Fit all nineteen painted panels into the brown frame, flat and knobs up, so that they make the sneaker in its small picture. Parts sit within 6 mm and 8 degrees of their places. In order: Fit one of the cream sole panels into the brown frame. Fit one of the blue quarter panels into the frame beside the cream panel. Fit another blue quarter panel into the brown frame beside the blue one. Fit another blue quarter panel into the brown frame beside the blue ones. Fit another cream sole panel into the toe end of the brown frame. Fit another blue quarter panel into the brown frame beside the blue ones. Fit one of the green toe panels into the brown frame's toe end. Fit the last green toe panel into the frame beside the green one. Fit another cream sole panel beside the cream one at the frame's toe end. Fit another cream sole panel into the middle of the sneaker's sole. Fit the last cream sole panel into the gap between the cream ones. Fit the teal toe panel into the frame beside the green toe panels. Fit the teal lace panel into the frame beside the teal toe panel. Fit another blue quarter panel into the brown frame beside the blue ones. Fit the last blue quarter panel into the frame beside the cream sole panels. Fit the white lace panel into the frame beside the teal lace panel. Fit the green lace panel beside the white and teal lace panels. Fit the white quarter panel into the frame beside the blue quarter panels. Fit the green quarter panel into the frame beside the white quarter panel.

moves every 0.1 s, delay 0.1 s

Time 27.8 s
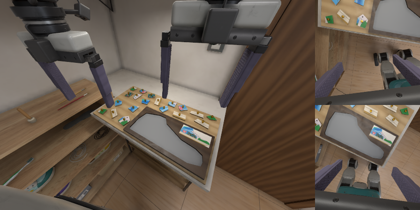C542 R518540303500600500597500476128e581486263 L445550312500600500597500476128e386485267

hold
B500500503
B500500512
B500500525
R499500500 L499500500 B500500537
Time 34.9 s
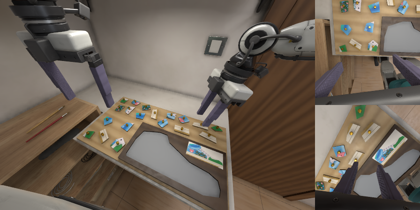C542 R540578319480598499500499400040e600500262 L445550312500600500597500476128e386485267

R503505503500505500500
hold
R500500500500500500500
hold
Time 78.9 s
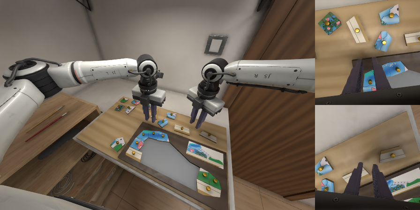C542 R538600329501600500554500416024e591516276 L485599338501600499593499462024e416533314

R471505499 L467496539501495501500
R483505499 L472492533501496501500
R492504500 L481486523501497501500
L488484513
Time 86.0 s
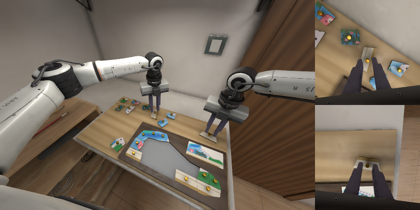C542 R557603320500600499583500444024e606517266 L492603357500600501596500530024e428535317

L500514499499500500500
L500514500
L500509500500500500476
L500504500
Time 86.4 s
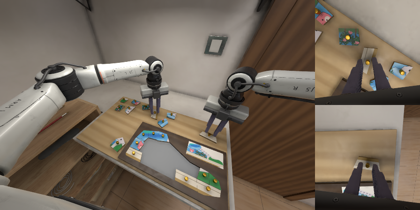C542 R557603320500600500583500444024e606517266 L492607356500600500596500530024e429537317

hold
hold
hold
hold
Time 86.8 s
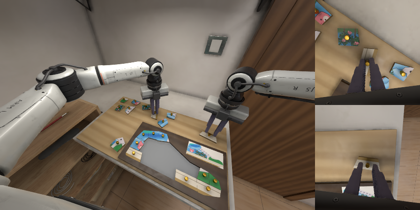C542 R557603320500600500583500444024e606517266 L492608356500600500596500530011e429538317

L500499500
L500492500
L500483499
L501478494500504500500
L502477487500510500500
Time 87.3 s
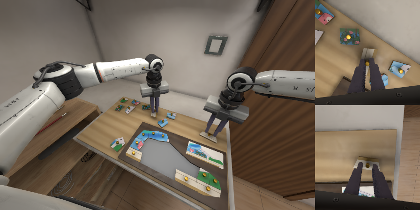C542 R557603320500600500583500444024e606517266 L492603356500600500596500529011e428536317

L503484476500518500500e493488499
L505493465499526500500
L507498454499534500500
L509499448499539500500
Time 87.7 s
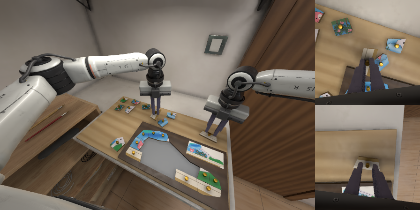C542 R557602320500600500583500444024e606517266 L494597343500600500600500497011e425531316

L509500445499541501500
L509501444499541501500
L509501444499541500500
L509500444499541500500
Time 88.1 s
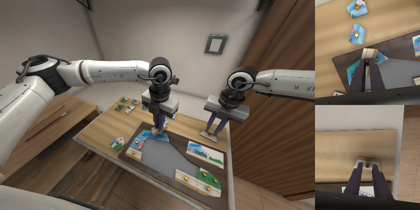C542 R557602320500600500583500444024e606517266 L498597319500600501579501439011e423531316

L509500444499541500500
L508500445499540500500
L507500451499536500500
L506501459499530500500e520496501
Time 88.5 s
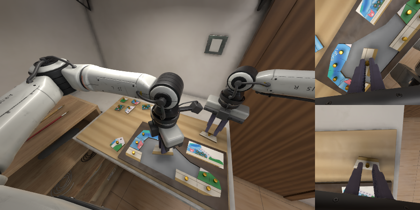C542 R557602320500600500583500444024e606517266 L502597295500600501529500404011e429532317

L505505472499521500500e518499500
L503510483499513500500
L501514492499506500500
L501514498
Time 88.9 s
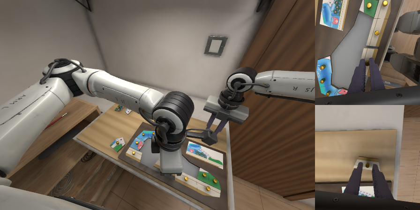C542 R557603320500600500583500444024e606517266 L504601284500600500500500400011e436533317

L500508500
hold
L500500500
hold
R500501500 L500501500
R500507500 L500504501
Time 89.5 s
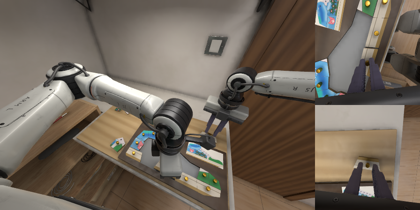C542 R557603320500600500583500444024e606517266 L504604284500600500500500400011e436535317

R500514500500501500500 L500506500501501500500
R501513500 L500505499
R500509500 L500504498
R500505500 L500503498
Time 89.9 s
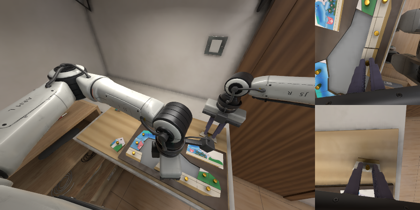C542 R557607320500600500583500444024e606520267 L504606284500600500499500400011e437536317

R500502500501500500476 L500502499500500500513
L500501500
hold
hold
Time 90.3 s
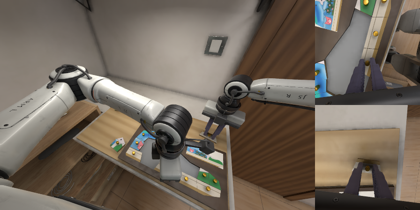C542 R557608320500600500583500444016e606520267 L504607283500600500499500400023e437537317

hold
hold
R500498500 L500499500
R500491500 L500492500
R500484500 L499485501500499500500
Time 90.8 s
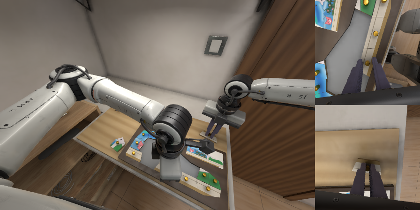C542 R557608320500600500583500443010e606520266 L504606283500600500499500400024e437537317

R500479500 L497485505500496500500
R499478500 L493489512500491500500
R496485499499504500500 L486494523500483500500
R492495497499510500500 L479496534500476500500
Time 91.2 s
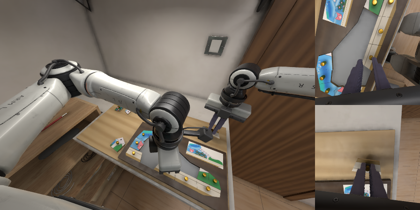C542 R557599320500600501582501443010e606517265 L502601288500600501510501400024e434534317

R484499494500519500500e493492503 L473498544500469500500
R477498491500528500500e490489504 L470499550500464500500
R471498488500536500500e487490507 L468500552500462500500
R467499486500541500500e484489509 L468500553500462500500
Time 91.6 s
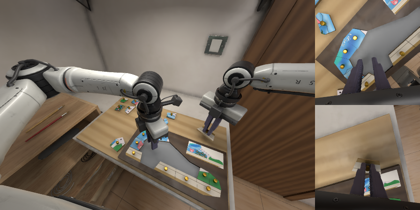C542 R549597317500600500558500418010e603513267 L490599307500600500556500417024e417533315

R465500486500543501500e481487509 L468500553500462500500
R465500486499543501500 L468500553501462500500
R465500485499544501500 L468500552501462501500
R465500485500544500500 L468500552501462501500
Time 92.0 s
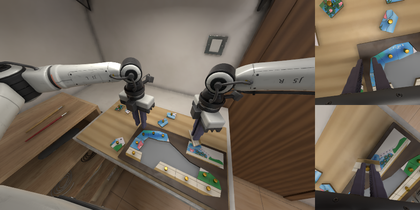C542 R534597311500600500497500400010e595507271 L475599331500600500593500462024e404534310

R465500486500544500500 L468500552501462500500
R465500486500544501500e471484506 L467500553501462500500e497497499
R465500486500544501500 L468500553501462500500
R466499486500544500500 L469500553501462500500
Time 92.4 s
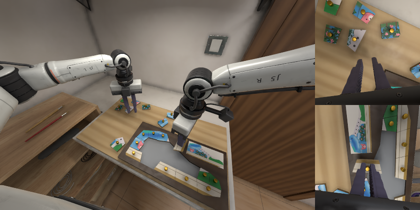C542 R519597304500600500435500424011e583501274 L460599354500600500598500520024e401534308

R465499486500543500500 L469500553501462500500
R465500486500543501500 L470500552501463501500
R465500486500544501500 L474502546501467501500
R466500486500543501500e461485496 L478504539501473500500
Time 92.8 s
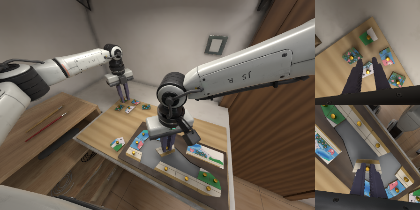C542 R505597299500600500404500472011e568495275 L448599374500600499575500566024e407534311

R469500487500538500500 L484506528502481500500
R475501490500532500500 L491507517502489501500
R483505493500523501500 L498505509501495501500
R490509496500514501500 L501502504
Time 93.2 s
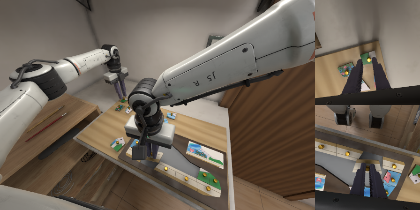C542 R491598293500600500406500533011e552490273 L440602386500600500550500586024e417535315

R495513498
R498514499500502500500e497509506
R500509500
hold
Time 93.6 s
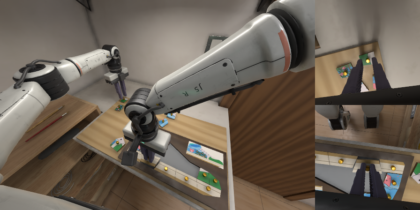C542 R489603292500600500409500542011e548492274 L440603387500600500550500587024e418535315

hold
hold
R500500500500502500500 L500507500
R500500499499504500500 L500514500
R499500499499506500500 L500514500
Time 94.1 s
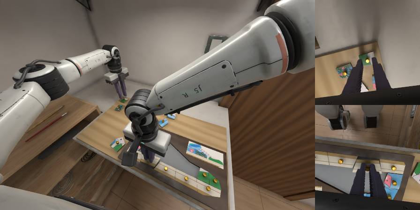C542 R489604292500600500409500542011e547492275 L440603387500600500550500586024e418536315

R499500500500506500500 L501509501
R500501500 L501504500
R500502500e503505504
R500504500e504509506
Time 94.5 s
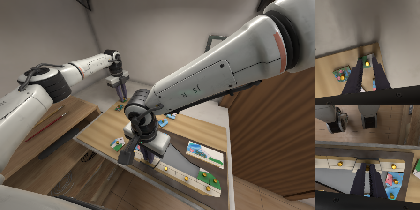C542 R489604292500600500413500549011e547492274 L440608387500600500550500586024e419538315

R500506500e503508505
R500505498e500505503
R499503497
R499502498
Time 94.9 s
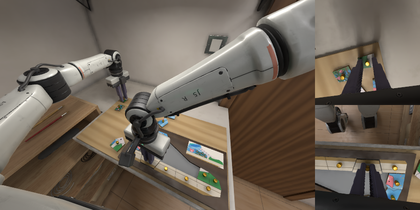C542 R488606291500600500413500549011e548495276 L440608387500600500550500586024e419538315

R500502499500500500513 L500501500500500500476
hold
R500501500
hold
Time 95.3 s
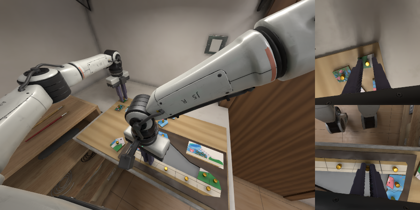C542 R488606291500600500413500549011e547495276 L440608387500600500550500586024e419538315

hold
hold
R500498500 L500498500
R500492500 L500491500
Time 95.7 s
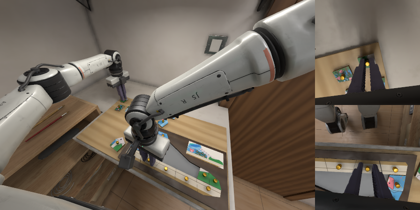C542 R488607291500600500413500549024e547495277 L440608387500600500550500586011e419538315

R501485501 L500484499
R505484503 L504478495
R511488507 L509477490
R523492514 L517484480
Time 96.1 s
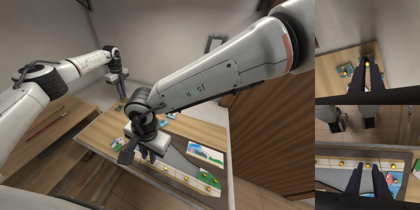C542 R489602291500600500413500549024e550493275 L441603386500600500550500586011e417535315

R534495521 L525493470
R543498526 L532498461
R549500530 L537500455499501500500
R551500532 L539500453
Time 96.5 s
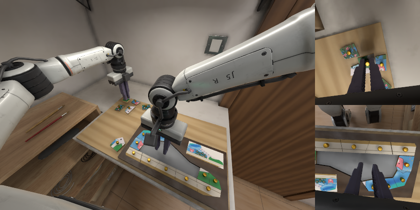C542 R500599299499600500413500549024e563493275 L449597376500600501550499586011e409533312

R551500532 L539501453e498497499
R551501532 L539501453499500499500
R552500533 L539500453499501499500
R551500532 L540500453
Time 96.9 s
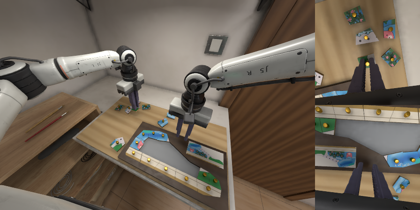C542 R525599315499600500413499549024e579497274 L468597354499600501551499586011e406532311

R551500532 L540501453
R551500532e522519499 L539501453
R550499532e519521500 L539500453
R545496529 L540500453499501500500
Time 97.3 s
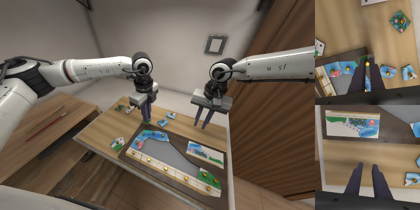C542 R548599329499600499413500549024e590505272 L486597333500600501552499586011e413532313

R538492524 L539500454
R526486517 L538500454
R515484510 L539500453500501499500
R506489504 L539500453
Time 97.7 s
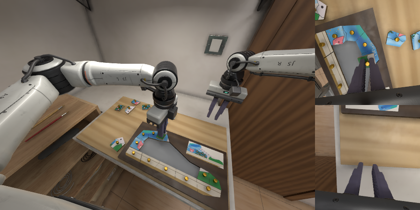C542 R565596339499600499413500549024e593510273 L503597313499600501552500585011e429531317

R502496501 L538500454
L534500459e541495496
L528501466499501499500
L520505477
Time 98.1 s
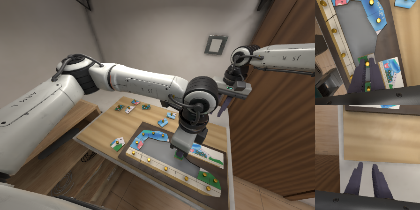C542 R567593340499600500413500549024e593509272 L518597295499600501553500585011e449530316

L512509486
L505513494
L501514498
L500509500
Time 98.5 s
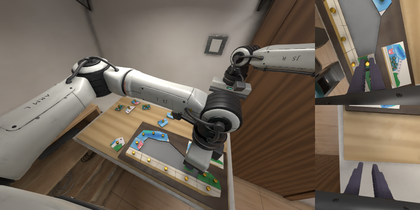C542 R567593341500600500413500549024e593509272 L525600286500600500554500584011e456531315

hold
hold
hold
L500503500
L501506500
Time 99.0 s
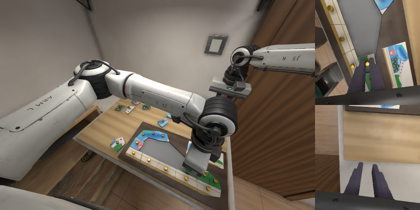C542 R566593341500600500413500549024e593509272 L526603286500600500554500584011e456533315

L504505497
L508503495
L510502495
L510501495
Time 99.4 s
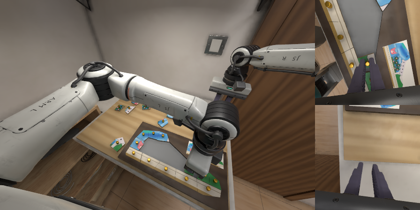C542 R567593341500600500413500549024e593509272 L527605285500600500554500584011e459534314

L506501497
L502502499500500500513
hold
hold
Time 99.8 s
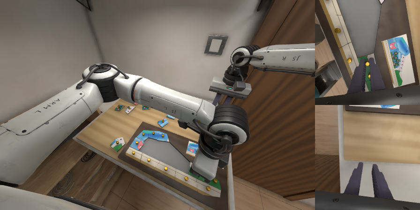C542 R567593341500600500413500549024e593509272 L530606283500600500554500584011e462534313

hold
hold
hold
L500499500
L500492500
